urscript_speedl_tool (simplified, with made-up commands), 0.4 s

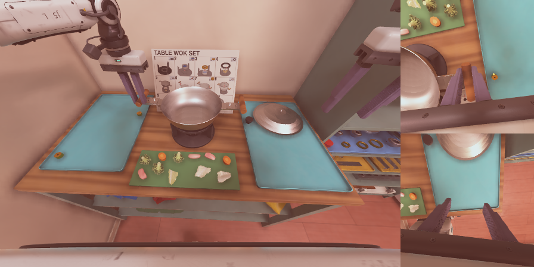R 380 227 272, 0 100 0, 96 0 -27, 74. L -233 310 428, 0 100 0, -100 0 10, 21. Base. Head 0 50. Camera 495, 0 77 64, 100 0 0

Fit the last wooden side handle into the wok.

right: speedl(in_tool([0.000, 0.000, 0.000, 0.00, 0.00, 0.00]), a=5)
right: rq_move(108)
left: speedl(in_tool([0.000, 0.000, 0.000, 0.00, 0.00, 0.00]), a=5)
left: rq_move(187)
set_base([0.000, 0.000, 0.000])
set_head([0.00, 0.00])
